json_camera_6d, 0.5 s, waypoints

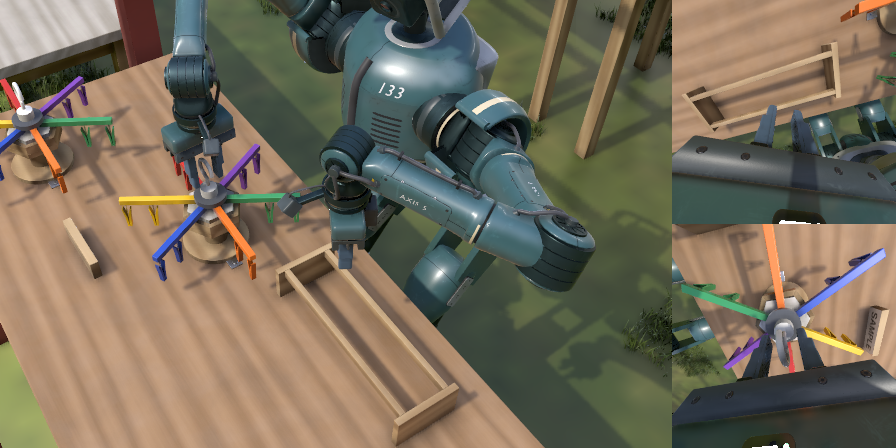R -225 -86 1360, 0 67 74, -80 44 -40, 35. L 13 46 1208, -1 67 74, -6 -74 67, 22. Base. Camera 1892, 1 -68 -74
{"right": {"position": [-0.225, -0.086, 1.360], "rotation": [0.595, 0.594, -0.541, -0.804, 0.443, -0.398], "gripper": 0.035}, "left": {"position": [0.013, 0.046, 1.208], "rotation": [-0.998, 0.036, -0.049, -0.059, -0.738, 0.673], "gripper": 0.022}, "base": [0.000, 0.000, 0.000]}

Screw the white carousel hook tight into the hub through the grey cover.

{"right": {"position": [-0.219, -0.168, 1.317], "rotation": [0.595, 0.595, -0.540, -0.804, 0.439, -0.401], "gripper": 0.035}, "left": {"position": [0.013, 0.046, 1.208], "rotation": [-0.998, 0.036, -0.049, -0.059, -0.738, 0.673], "gripper": 0.022}, "base": [0.000, 0.000, 0.000]}
